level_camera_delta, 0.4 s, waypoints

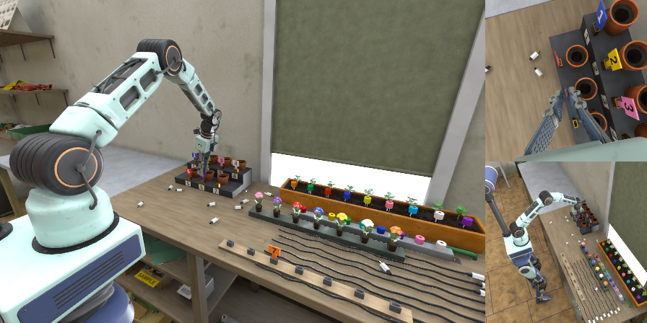R -194 413 1005, -22 96 18, 49 -5 87, 16. Base. Camera 516, 0 35 94, 100 1 0

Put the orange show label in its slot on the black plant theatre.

R523472460500500500500 B500500500
